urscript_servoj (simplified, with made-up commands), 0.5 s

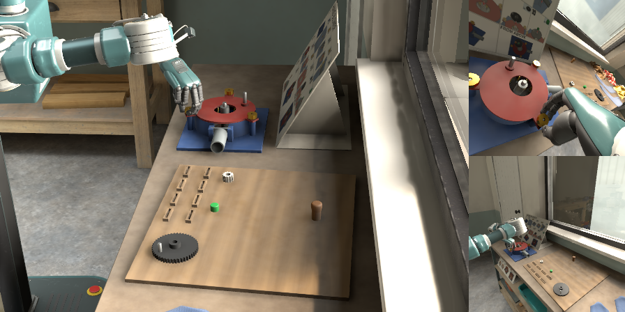R joints 99 4 -104 105 75 -105 144, 454 73 72, -1 1 -100, 70 -72 -1, 12, tips 7 32 123, 24 61 125, 5 57 124, -10 43 56, -22 42 51. Torso joints 600. Base. Camera 622 -1740 906, -3 88 -47, 100 1 -3
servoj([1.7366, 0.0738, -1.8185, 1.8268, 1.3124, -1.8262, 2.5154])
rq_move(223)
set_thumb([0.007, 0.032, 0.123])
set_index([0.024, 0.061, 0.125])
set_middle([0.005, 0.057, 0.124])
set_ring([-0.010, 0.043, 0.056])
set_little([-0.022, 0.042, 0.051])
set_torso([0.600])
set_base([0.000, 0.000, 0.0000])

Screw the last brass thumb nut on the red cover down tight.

servoj([1.7519, -0.0270, -1.8497, 1.5987, 1.5894, -1.9008, 2.8703])
rq_move(254)
set_thumb([0.016, 0.052, 0.118])
set_index([0.022, 0.049, 0.122])
set_middle([0.005, 0.050, 0.121])
set_ring([-0.011, 0.042, 0.056])
set_little([-0.021, 0.042, 0.051])
set_base([0.000, 0.000, 0.0014])
